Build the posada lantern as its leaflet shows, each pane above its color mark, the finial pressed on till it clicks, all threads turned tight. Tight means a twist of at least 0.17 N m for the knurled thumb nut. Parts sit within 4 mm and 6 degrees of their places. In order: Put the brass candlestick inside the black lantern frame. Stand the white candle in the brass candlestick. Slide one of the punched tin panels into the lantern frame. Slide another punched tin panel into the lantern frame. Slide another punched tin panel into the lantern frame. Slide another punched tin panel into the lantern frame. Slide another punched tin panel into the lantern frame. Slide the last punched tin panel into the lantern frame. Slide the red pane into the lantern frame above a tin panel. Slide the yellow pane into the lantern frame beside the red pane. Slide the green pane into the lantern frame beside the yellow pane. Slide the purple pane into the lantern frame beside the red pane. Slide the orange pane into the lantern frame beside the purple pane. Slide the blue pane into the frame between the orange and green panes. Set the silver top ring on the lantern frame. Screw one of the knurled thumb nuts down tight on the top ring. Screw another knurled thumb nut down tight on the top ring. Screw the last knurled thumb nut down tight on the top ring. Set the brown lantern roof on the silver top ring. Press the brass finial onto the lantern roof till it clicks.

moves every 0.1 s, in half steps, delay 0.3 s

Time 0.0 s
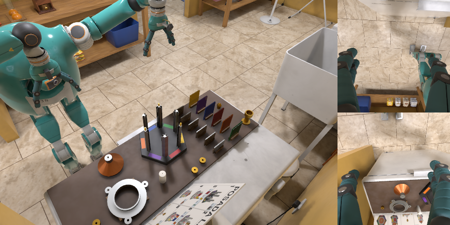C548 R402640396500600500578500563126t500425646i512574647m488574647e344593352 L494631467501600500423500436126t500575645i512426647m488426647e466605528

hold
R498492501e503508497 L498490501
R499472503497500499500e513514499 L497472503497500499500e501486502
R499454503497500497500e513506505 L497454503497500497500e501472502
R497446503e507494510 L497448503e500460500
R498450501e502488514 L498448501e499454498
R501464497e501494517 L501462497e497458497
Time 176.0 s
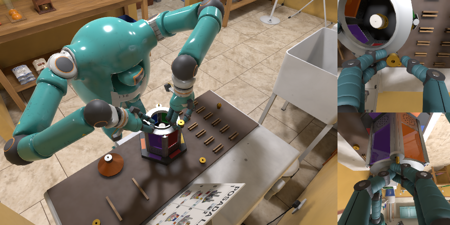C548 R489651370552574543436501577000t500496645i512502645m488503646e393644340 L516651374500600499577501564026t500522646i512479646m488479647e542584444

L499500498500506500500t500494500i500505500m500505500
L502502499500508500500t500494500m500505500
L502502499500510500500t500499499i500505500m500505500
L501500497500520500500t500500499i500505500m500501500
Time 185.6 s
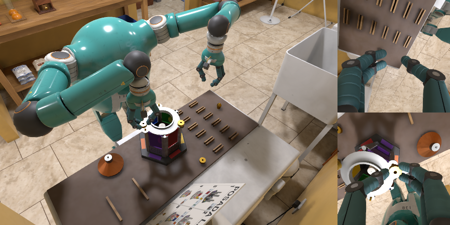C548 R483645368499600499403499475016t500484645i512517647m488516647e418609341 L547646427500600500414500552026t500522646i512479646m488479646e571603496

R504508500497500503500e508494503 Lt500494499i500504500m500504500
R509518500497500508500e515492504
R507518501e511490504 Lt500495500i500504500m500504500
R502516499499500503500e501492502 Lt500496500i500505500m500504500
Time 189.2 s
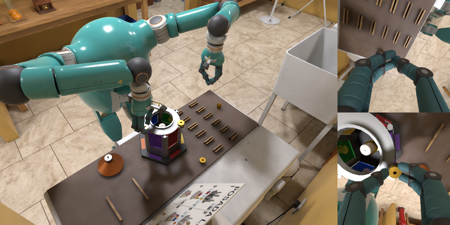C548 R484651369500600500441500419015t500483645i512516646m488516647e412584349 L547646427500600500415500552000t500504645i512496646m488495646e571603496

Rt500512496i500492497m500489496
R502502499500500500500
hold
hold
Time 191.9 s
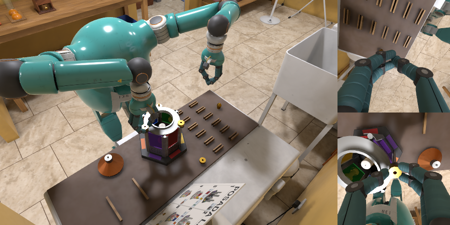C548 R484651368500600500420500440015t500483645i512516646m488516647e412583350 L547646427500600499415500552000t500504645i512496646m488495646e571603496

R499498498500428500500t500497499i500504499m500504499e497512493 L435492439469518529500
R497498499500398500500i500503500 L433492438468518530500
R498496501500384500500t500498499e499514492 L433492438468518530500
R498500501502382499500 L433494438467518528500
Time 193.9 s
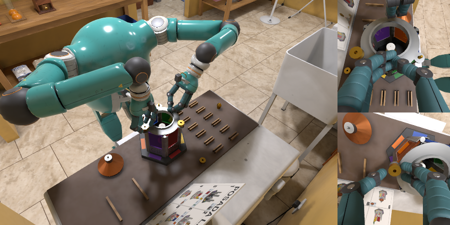C548 R483650368500600500536500593026t500478645i512521646m488521646e414600343 L508650390449574457436501577000t500502644i512497646m488497645e573619480

R500500500500382500500 Li500510495m500509496
R502500499500382500500e505512498
R502502499499382498500
R501502502499382498500 Lt500492496i500507497m500506498
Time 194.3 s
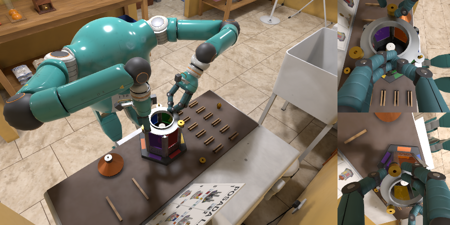C548 R484650368500600500451500587026t500478645i512521646m488521646e415604342 L508650390449574457436501577000t500502644i512498646m488497645e573619480

R501504502500382500500e505516498 Lt500496498i500504498m500503499
R500504500500388500500 Lt500498499i500502499m500501500
R500502500500430500500 Lt500498499
R500504500500474500500 Lt500496498i500503498m500502499
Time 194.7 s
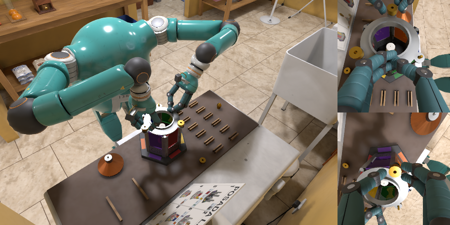C548 R484650368500600500402500518026t500478645i512521646m488521646e416607341 L508650390449574457436501577000t500502644i512497646m488497645e573619480

Lt500495498i500505498m500503499
Lt500493497m500504499
Rt500503500i500496500m500497500 Li500506498
R499500498500504500500t500504500m500496500 L502506499t500492496i500506497m500505498
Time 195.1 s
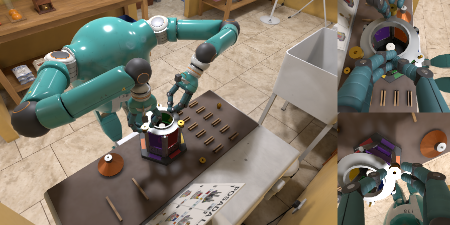C548 R484651368500600500403500476026t500478645i512521646m488521646e417609341 L508650390449574457436501577000t500503644i512497646m488497645e573619480

Ri500496500 L502508499t500493497m500504498
R500500500500506500500t500504500i500495500m500496500
R500500500500512500500t500499500m500496500 Lt500491496i500507497m500505498
R502500499500522500500i500495500 L502510499t500490495m500506497
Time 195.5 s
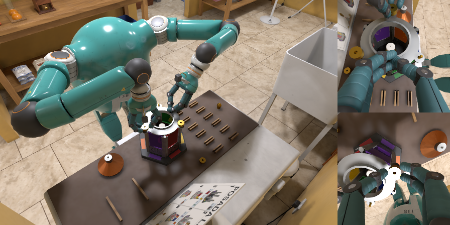C548 R484651368500600500403501477020t500481645i512518646m488518646e416609341 L508650390449574457436501577000t500503644i512497646m488497645e573619480

R502500499500536500500t500502500i500499500m500499500
R502500499500570500500t500508498i500496498m500496498 Lt500491496m500506498
R502500499500600500500t500513496i500492497m500492497e495482502
R499500498501616502500t500511496
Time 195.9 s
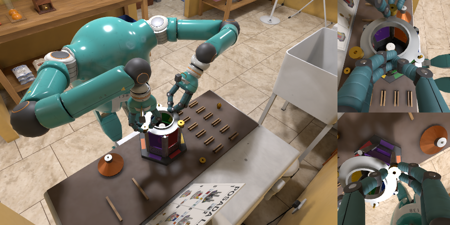C548 R484651368500600500400500494018t500481645i512515647m488516647e416608341 L508650390449574456436501577000t500503644i512497646m488497645e573619480

R499500498501620502500t500508497i500493497m500493498 Lt500492496i500506497m500505498
R502500499500618500500i500493497e493482503 Lt500493496
R500500500500618500500t500510496i500492497m500492497 Lm500504498
R500500500500618500500t500511496i500491497m500491497 Lt500492496m500505498
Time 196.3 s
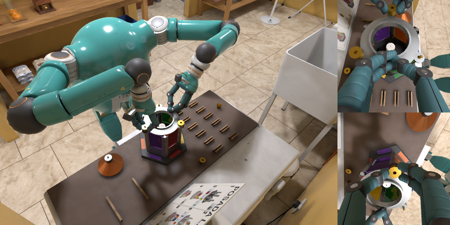C548 R484651368500600500427500568015t500483645i512514646m488516646e416605341 L508650390449574456436501577000t500503644i512498646m488497645e573619480

R502500499500618500500e493484503 Lt500490495i500508496m500506497
R502500499500620500500 Lm500507497
R502500499500620500500e496478506
R502500499500620500500 Lt500490495
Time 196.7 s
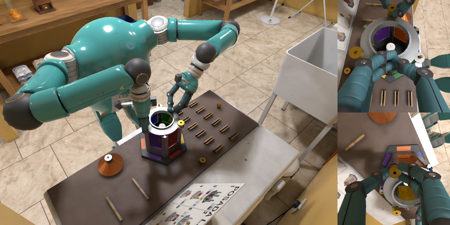C548 R483651368500600500505500600014t500483645i512514646m488515646e414602342 L508650390449574456436501577000t500503644i512498646m488497645e573619480

R502500499500618500500
R502500499500618500500e495482504
R502500499500618500500
R502500499500620500500
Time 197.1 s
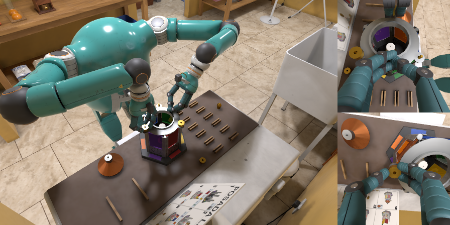C548 R483651368500600500581500559014t500483645i512514646m488515646e413598343 L508650390449574456436501577000t500503644i512498646m488497645e573619480

R502500499500620500500e497480508
R502500499500618500500
R502500499500618500500
R502500499500618500500e495478509
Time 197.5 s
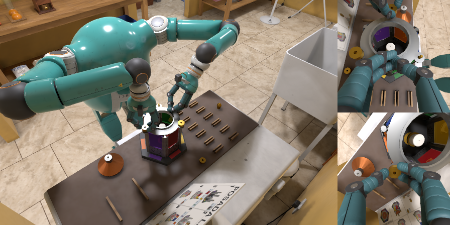C548 R483651368500600500597500475014t500483645i512514646m488515646e413594345 L508650390449574456436501577000t500503644i512498646m488497645e573619480

R502500499500620500500
R500500500500620500500
R500500500500618500500
R500500500500618500500e499476512
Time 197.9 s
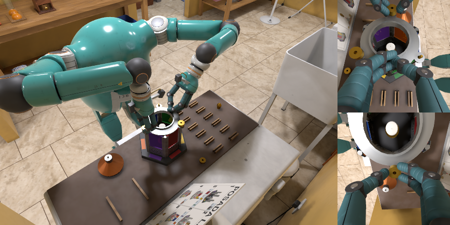C548 R484651368500600500542500409014t500483645i512514646m488515646e413590346 L508650390449574456436501577000t500503644i512498646m488497645e573619480

R502500499500620500500
R500500500500620500500
R500500500500610500500
R500500500500570500500
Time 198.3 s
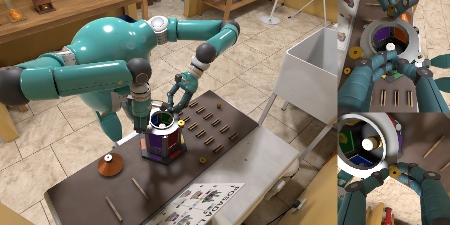C548 R484651368500600500456500410014t500483645i512514646m488515646e412585348 L508650390449574456436501577000t500503644i512498646m488497645e573619480

R500500500
hold
hold
Rt500506498i500496499m500496499
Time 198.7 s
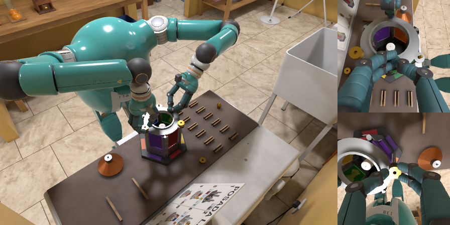C548 R484651368500600500417500444014t500483645i512514646m488515646e412584349 L508650390449574456436501577000t500503644i512498646m488497645e573619480

R500500500500494500500t500499500i500499500m500499500
R500500500500482500500t500498500i500501500m500502500e501498502
R500498500501464502500t500497500i500503500m500503500
R500498500500430500500t500497500i500504500m500504500
R500498500500398500500t500497500m500504500e499514492
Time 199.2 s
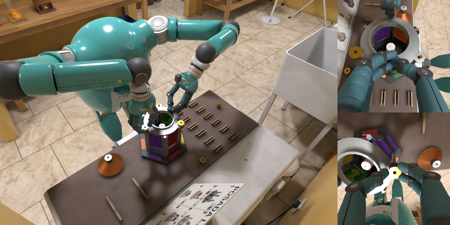C548 R484651368500600500421500439017t500482645i512515647m488516647e412584349 L508650390449574456436501577000t500503644i512498646m488497645e573619480

R499498498500384500500t500498500
R500498500500382500500i500502500
R499500498500380500500i500502500e500518491
R499500498500380500500
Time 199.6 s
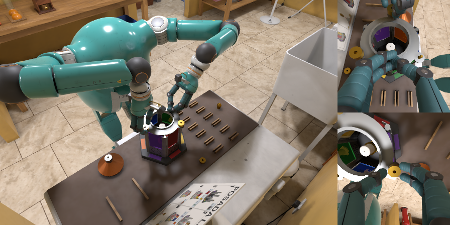C548 R484650368500600500476500403024t500478645i512519647m488520646e412586348 L508650390449574456436501577000t500503644i512498646m488497645e573619480

R499500498500380500500
R499502498500382500500e503520492
R501500497500382500500
R501500497500380500500e504516494
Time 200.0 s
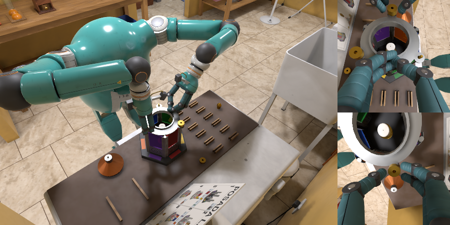C548 R483650368500600500560500420025t500478645i512521647m488521646e412591346 L508650390449574456436501577000t500503644i512498646m488497645e573619480

R501500497500380500500
R500500500500380500500t500499500
R500502500500380500500e504516494
R501502497500382500500
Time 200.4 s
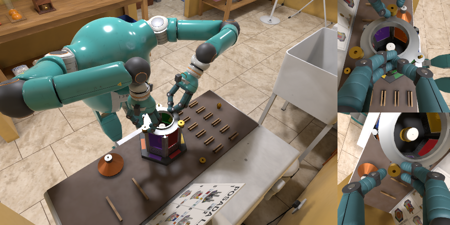C548 R483650368501600500600499496026t500478645i512521647m488521646e413595344 L508650390449574456436501577000t500502644i512498646m488497645e573619480

R501500497500382500500
R501500497500382500500e502516495
R502500499500380500500
R502502499500380500500
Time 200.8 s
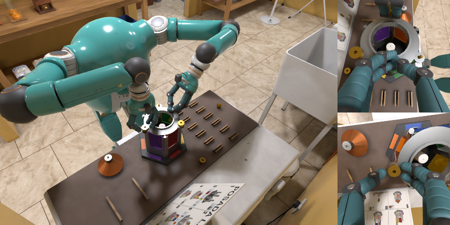C548 R483650368500600500566499575026t500477645i512521647m488521646e413599343 L508650390449574456436501577000t500502644i512498646m488497645e573619480

R503502501500380500500e507514497
R502500499499380498500
R502500499499380498500
R502500499500382500500e505512498
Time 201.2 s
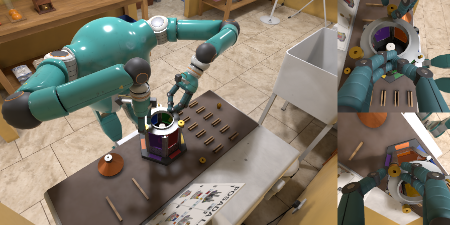C548 R484650368500600501484499599026t500477645i512521647m488521646e415602342 L508650390449574456436501577000t500502644i512498646m488497645e573619480

R502502499498380501500
R501502502500380500500
R501504502500382500500
R502504499499390498500e504512498
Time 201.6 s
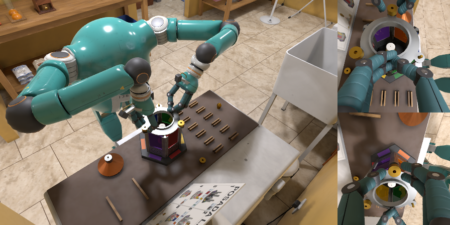C548 R484650368500600500413500549026t500477645i512521647m488521646e416605341 L508650390449574456436501577000t500502644i512498646m488497645e573619480

R500504500500430500500
R500502500500474500500
hold
hold
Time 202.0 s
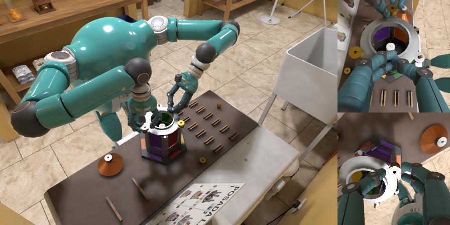C548 R484651368500600500402500478026t500477645i512521647m488521646e417609341 L508650390449574456436501577000t500502644i512498646m488497645e573619480

R499500498500504500500t500504500i500495500m500496500
Rt500505500i500494500m500495500
R500500500500506500500t500505500
R502500499500510500500t500505500i500494500m500495500
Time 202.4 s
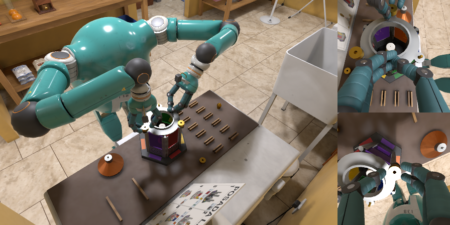C548 R484651368500600500403500477025t500478645i512520647m488520646e417609341 L508650390449574456436501577000t500502644i512498646m488497645e573619480

R502502499500522500500t500499500i500494500m500495500
R502502499500538500500t500503499i500497499m500498499
R501500497500570500500t500508497i500494497m500495498
R502500499500600500500t500514495i500492496m500492496
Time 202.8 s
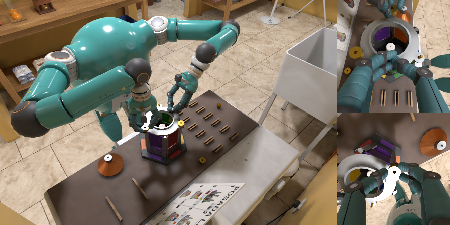C548 R484651368500600500401500486017t500481646i512515648m488516647e416609341 L508650390449574456436501577000t500502644i512498646m488497645e573619480

R500500500500614500500i500492496m500490496e493480503
R500500500500618500500t500513495i500491496m500489496
R500500500502620499500
R500500500502620499500i500491497m500490497e495482504
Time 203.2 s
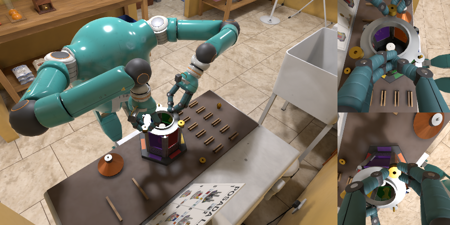C548 R484651368500600500413500549014t500483645i512514646m488515646e416606341 L508650390449574456436501577000t500502644i512498646m488497645e573619480

R500500500501620502500
R500500500501620502500
R502500499500618500500e498482505
R500500500500618500500
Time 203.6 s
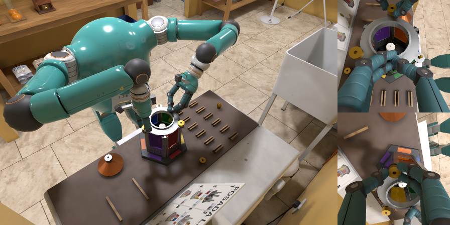C548 R483651368500600500484500599014t500483645i512513646m488515646e414603342 L508650390449574456436501577000t500502644i512498646m488497645e573619480

R500500500500620500500
R502500499500620500500e495484504
R502500499500618500500
R500500500500618500500e496478506
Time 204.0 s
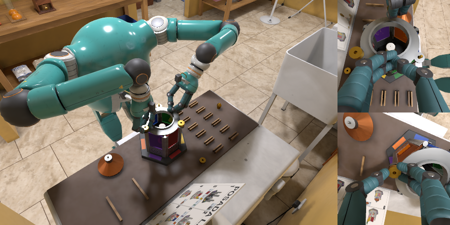C548 R483651368500600500566500575014t500483645i512513646m488515646e414599343 L508650390449574456436501577000t500502644i512498646m488497645e573619480

R500500500500618500500
R502500499500620500500
R502500499500620500500e497480508
R502500499500618500500
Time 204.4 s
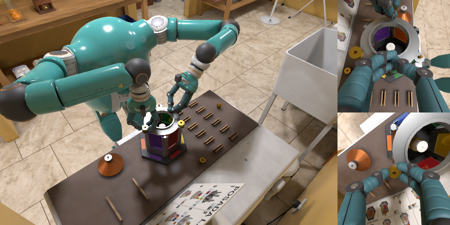C548 R483651368500600500600500497014t500483645i512513646m488515647e413595344 L508650390449574456436501577000t500502644i512498646m488497645e573619480

R500500500500618500500
R500500500500620500500e499484507
R500500500500620500500
R500500500500618500500e496476511
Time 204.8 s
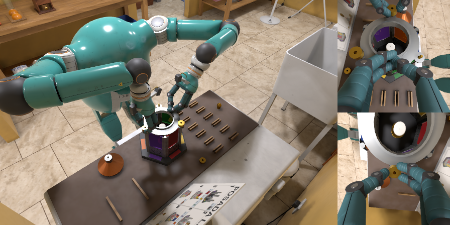C548 R484651368500600500561500421014t500483645i512513646m488515647e413592346 L508650390449574456436501577000t500502644i512498646m488497645e573619480

R500500500500618500500
R500500500500618500500
R500500500500618500500
R500500500500612500500e499478512
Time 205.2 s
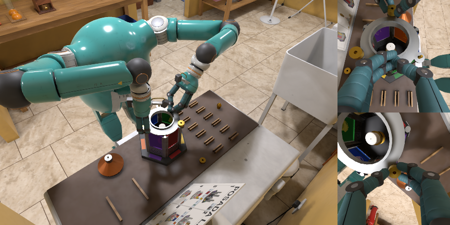C548 R484651368500600500478500403014t500484645i512513647m488515647e412587348 L508650390449574456436501577000t500502644i512498646m488497645e573619480

R500500500502570499500
R500500500502526499500
hold
hold
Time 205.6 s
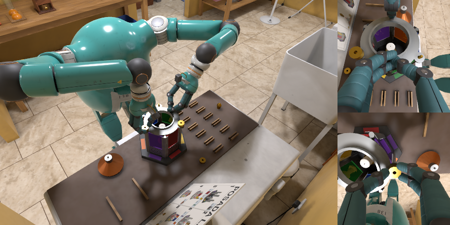C548 R484651368500600500418500443014t500484645i512513647m488515647e412584349 L508650390449574456436501577000t500502644i512498646m488497645e573619480

R501500502500498500500t500509497i500493498m500492497
R500500500500494500500t500503499i500498499m500497499
R500500500500480500500t500499500i500501500m500501500
R500498500500464500500t500498500i500502500m500502500
R500498500500430500500t500497500i500503500m500503500
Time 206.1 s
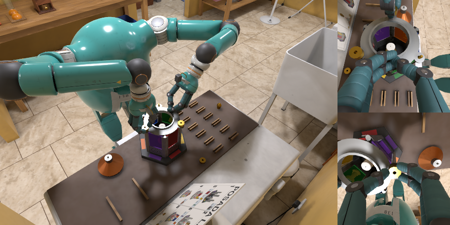C548 R484651368501600500417501444014t500483645i512514647m488515647e412584349 L508650390449574456436501577000t500502644i512498646m488497645e573619480

R500496500500398500500t500496500i500504500m500504500e501514493
R500498500500384500500t500496500i500506500m500504500
R500498500500382500500
R499500498500380500500t500499500i500503500e500518491
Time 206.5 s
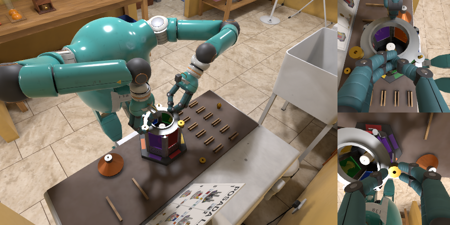C548 R484651368500600500446500416020t500480646i512517647m488518647e412586348 L508650390449574456436501577000t500502644i512498646m488497645e573619480

R499500498500380500500
R500500500500382500500
R500502500500382500500e500520491
R499502498500382500500
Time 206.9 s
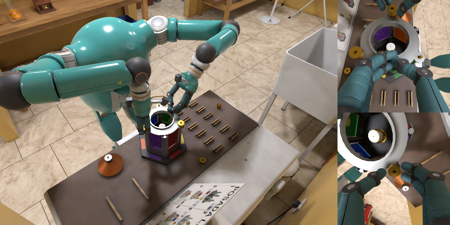C548 R484650368500600500530500405027t500477646i512522647m488521647e412590346 L508650390449574456436501577000t500502644i512498646m488497645e573619480

R499500498500380500500e502514495
R501500497500380500500
R501500497500380500500
R501502497500380500500e502514495
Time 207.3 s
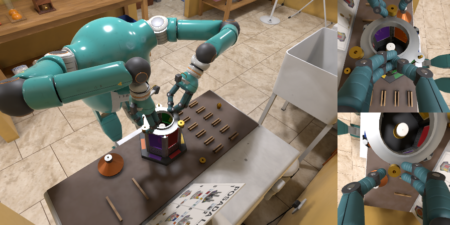C548 R483650368500600500593500463027t500477646i512522647m488522647e413594344 L508650390449574456436501577000t500502644i512498646m488497645e573619480

R501502497500380500500
R501500497500382500500
R502500499500382500500
R502500499500380500500e507514497
